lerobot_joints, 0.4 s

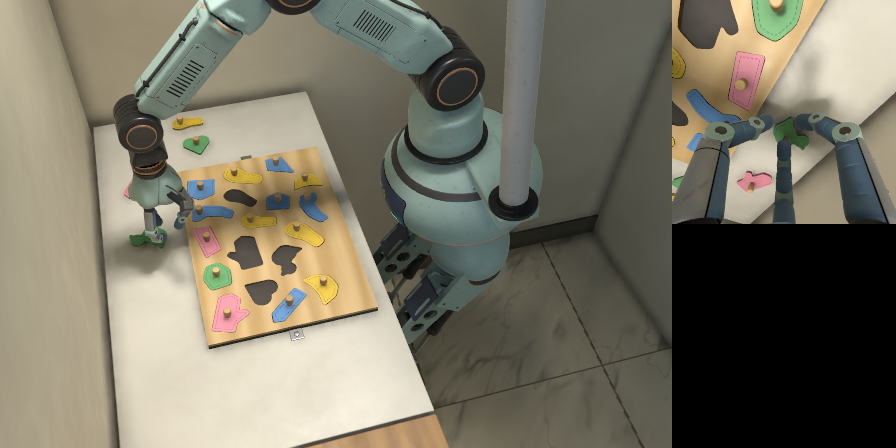R joints -4 35 92 0 45 1, 523 39 66, -1 1 -100, 100 5 -1, 30, tips 0 -23 147, 20 12 146, -20 12 147. Torso joints 268. Base. Camera 462 1026 1103, -18 -65 -74, -96 27 0
{"j1.pos": -4.0, "j2.pos": 35.3, "j3.pos": 92.1, "j4.pos": -0.3, "j5.pos": 44.8, "j6.pos": 1.4, "grip.pos": 21, "thumb_x.pos": 0.0, "thumb_y.pos": -22.8, "thumb_z.pos": 146.6, "index_x.pos": 20.2, "index_y.pos": 11.6, "index_z.pos": 146.3, "middle_x.pos": -19.9, "middle_y.pos": 11.7, "middle_z.pos": 146.9, "t1.pos": 268.1, "forward.pos": 0.0, "left.pos": 0.0, "turn_left.pos": 0.0}

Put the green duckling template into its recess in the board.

{"j1.pos": 0.4, "j2.pos": 40.7, "j3.pos": 84.7, "j4.pos": 0.1, "j5.pos": 46.6, "j6.pos": -14.8, "grip.pos": 22, "thumb_x.pos": 0.0, "thumb_y.pos": -22.9, "thumb_z.pos": 146.5, "index_x.pos": 20.7, "index_y.pos": 12.1, "index_z.pos": 146.5, "middle_x.pos": -20.1, "middle_y.pos": 11.7, "middle_z.pos": 146.9, "t1.pos": 268.1, "forward.pos": 0.0, "left.pos": 0.0, "turn_left.pos": 0.0}
